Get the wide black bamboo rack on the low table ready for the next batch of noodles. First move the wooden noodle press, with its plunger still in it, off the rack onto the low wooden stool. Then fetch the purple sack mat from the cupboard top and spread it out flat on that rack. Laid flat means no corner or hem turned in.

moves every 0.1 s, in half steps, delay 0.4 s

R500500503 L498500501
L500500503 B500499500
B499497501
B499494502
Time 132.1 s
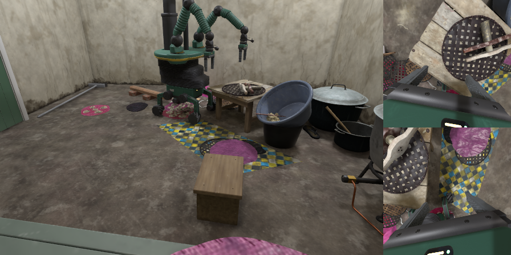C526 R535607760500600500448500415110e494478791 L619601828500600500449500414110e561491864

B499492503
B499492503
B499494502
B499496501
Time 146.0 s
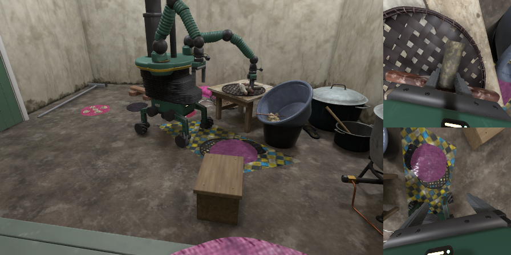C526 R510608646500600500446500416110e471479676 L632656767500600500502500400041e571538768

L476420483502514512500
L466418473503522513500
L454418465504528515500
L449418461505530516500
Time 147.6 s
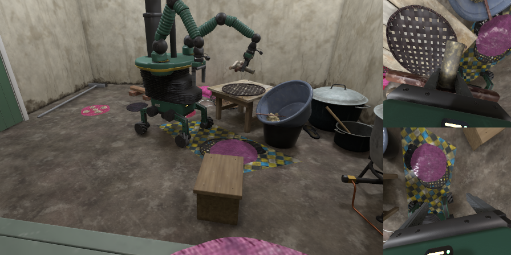C526 R510608646500600500446500416110e471479676 L607607748474595516449500414041e557507756

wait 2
B500496501
L497492500 B501492502
B502488503
B502484504
B502479505
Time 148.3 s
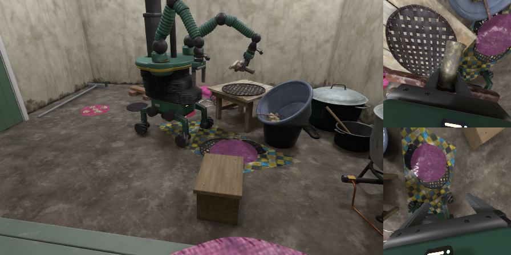C526 R510607646500600500446500416110e470479676 L607608748474595515449500414041e557507756

B503476506
B504472507
B504469508
B504465509
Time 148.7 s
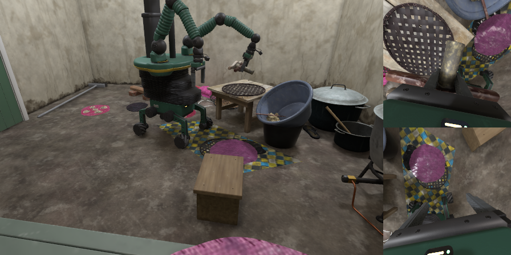C526 R508607640500600500447500415110e468479670 L604607743474595515450500414041e553507751

B505461510
B506457511
B506454511
B506452512
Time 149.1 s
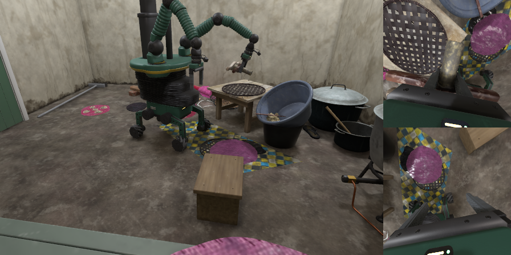C526 R505607629500600500449500414110e464479658 L598607734473595514452500412041e547507741

B507449513
L498494501501500502500 B508445514
B508442515
B508440515
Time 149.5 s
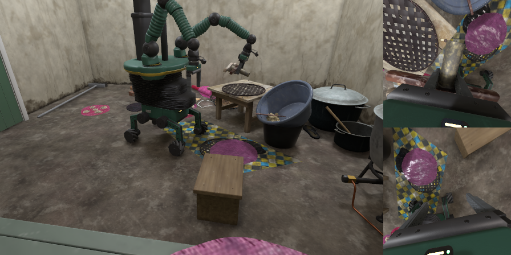C526 R501608614500600500451500413110e460479645 L591607723473595514455500411041e541507730

B508438515
B509436516
B509434517
B509432517
